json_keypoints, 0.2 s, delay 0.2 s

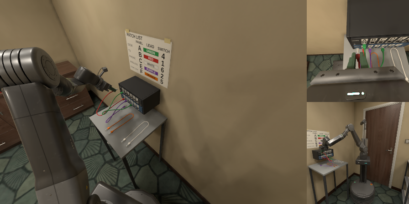R 384 -591 232, -20 -59 -79, -94 33 -1, 12. Base. Head -67 42. Camera -136 -80 718, 28 -69 -67, -92 -38 0
{"arm": {"points": [408.2, -521.1, 326.1, 399.5, -596.6, 231.8, 369.3, -585.9, 231.6]}, "base": [0.0, 0.0, 0.000], "head": [-1.177, 0.732]}

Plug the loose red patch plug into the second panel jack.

{"arm": {"points": [355.0, -506.3, 308.3, 342.7, -586.0, 218.5, 317.4, -577.5, 218.4]}, "base": [0.0, -0.1, 0.000]}
